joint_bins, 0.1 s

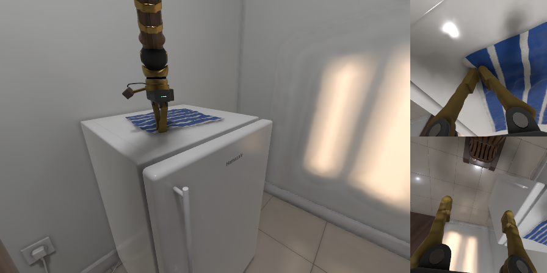R joints 129 11 83 94 128 89 -99, 364 20 1110, 0 0 -100, 0 100 0, 100. L joints 127 15 -37 90 32 -43 -70, 427 522 864, 0 1 -100, 19 98 1, 2. Torso joints 341. Camera 155 64 1025, 67 65 -35, 69 -72 -1

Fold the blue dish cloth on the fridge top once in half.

128 128 128 128 128 128 128 255 128 128 128 128 128 128 128 0 128
